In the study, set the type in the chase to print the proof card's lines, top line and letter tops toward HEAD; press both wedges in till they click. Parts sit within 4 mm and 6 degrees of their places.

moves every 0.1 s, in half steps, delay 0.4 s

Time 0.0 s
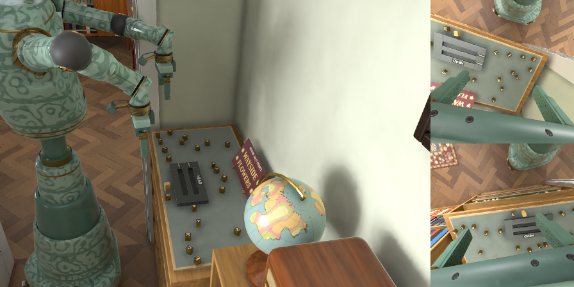C535 R449694523500600501469499595110e420593475 L459687605500600501469499595110e411641657

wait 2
R505498501501500497500
R514496504505500493500
R522494506507500489500e492502493
R530492508509500483500e491500492 L497498499
R539488512511500480500e489504488
R547482517515498475500e484504484
R555476519520496470500e481508483
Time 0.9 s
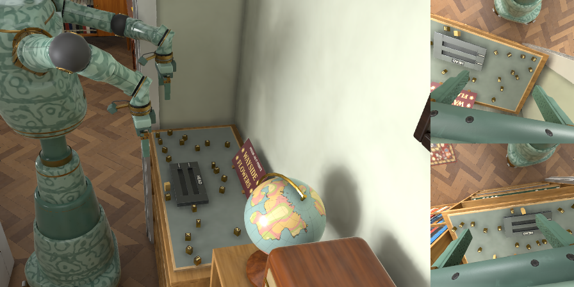C535 R452694524504600504469498595110e419594474 L459687605500600501469499595110e411642657

R559468521522496466500e477508481
R562460527525494463500e476512479
R560452532526492462500e475516477
R559442538529488458500e475522477
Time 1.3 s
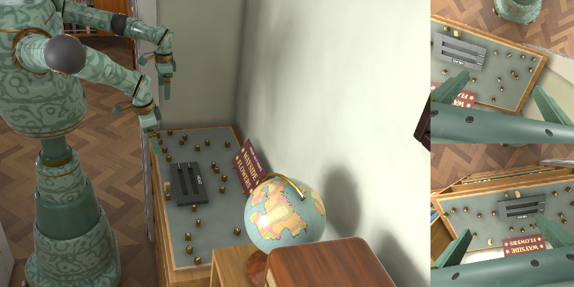C535 R461690527522597514467493594110e416594471 L459687605500600501469499595110e411641657

R555432542530484457500e471522473
R545422546532478456500e472528475
R535416552533474453500e473534474
R519410553533470453500e475538477
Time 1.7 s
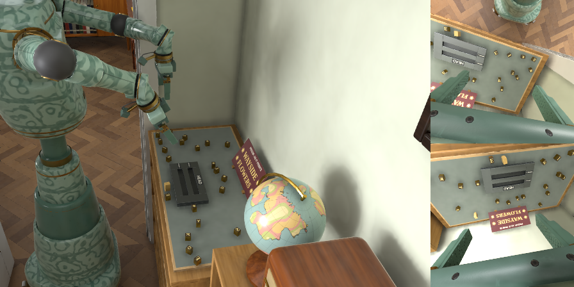C535 R475681533546582534459486590110e411597467 L459687605500600501469499595110e411641657

R503410556531464454500e479544480
R486410559529458455500
R465416560525454455500
R446424559523448456500e486552485
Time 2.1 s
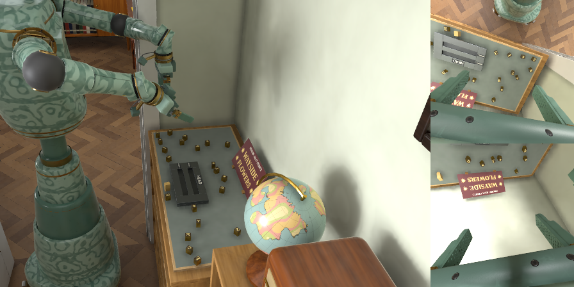C535 R482663544560554560438483577110e406603462 L459687605500600501469499595110e411641657

R429436557518444459500e495554491
R415454552510440462500e499554494
R404472546506438462500e506554499
R398492539498436464500e510554501
